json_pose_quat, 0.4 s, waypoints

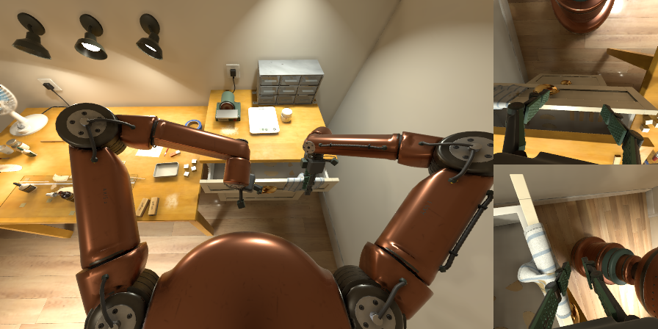R 472 -295 104, -40 0 -92, -92 0 40, 31. L 453 4 158, 25 -7 -96, 26 97 -1, 115. Camera 153 -1 840, 53 -1 -85, -1 -100 0
{"right": {"position": [0.472, -0.295, 0.104], "rotation": [0.146, 0.692, -0.691, -0.145], "gripper": 0.031}, "left": {"position": [0.453, 0.004, 0.158], "rotation": [0.131, 0.127, 0.983, -0.020], "gripper": 0.115}}

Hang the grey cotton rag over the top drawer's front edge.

{"right": {"position": [0.476, -0.293, 0.170], "rotation": [0.148, 0.692, -0.691, -0.148], "gripper": 0.048}}
